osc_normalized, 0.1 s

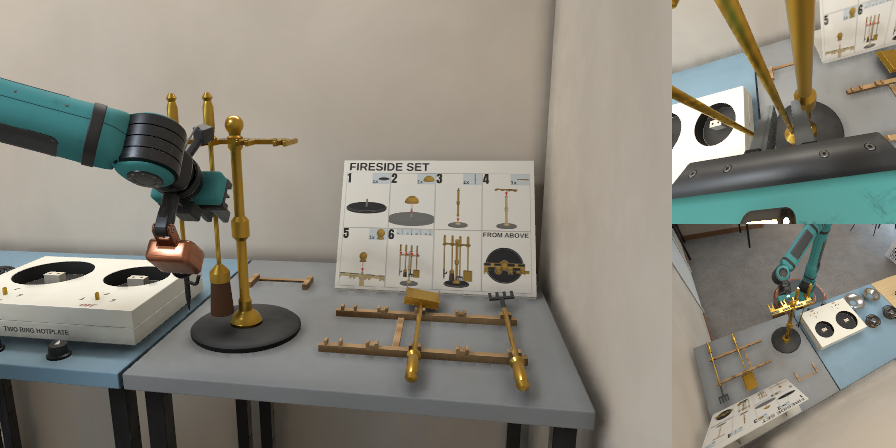R 557 -401 222, 82 5 -58, 6 -100 0, 20. Base. Camera -295 -881 425, 93 29 -23, 29 -96 -2

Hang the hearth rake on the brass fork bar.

[-0.027, -0.009, 0.000, 0.000, 0.000, 0.000, 0.63, 0.000, 0.000, 0.000]
